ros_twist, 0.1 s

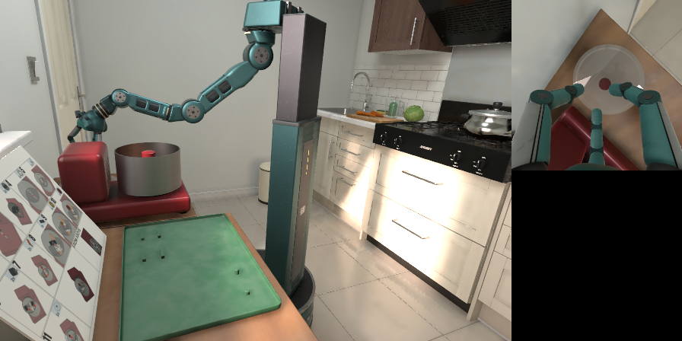R 516 495 133, 21 23 -95, -41 -86 -30, 45, tips 0 -31 153, 26 15 152, -27 16 152. Base. Camera -584 1102 445, 48 -82 -31, -85 -52 4

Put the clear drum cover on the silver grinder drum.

twist: {linear: {x: -0.005, y: -0.008, z: -0.076}, angular: {x: 0.00, y: 0.00, z: 0.00}}
gripper: {position: 0.046}
thumb: {thumb_x: 0.000, thumb_y: 0.000, thumb_z: 0.000}
index: {index_x: 0.000, index_y: 0.000, index_z: 0.000}
middle: {middle_x: 0.000, middle_y: 0.000, middle_z: 0.000}
cmd_vel: {linear: {x: 0.000, y: 0.000}, angular: {z: 0.00}}
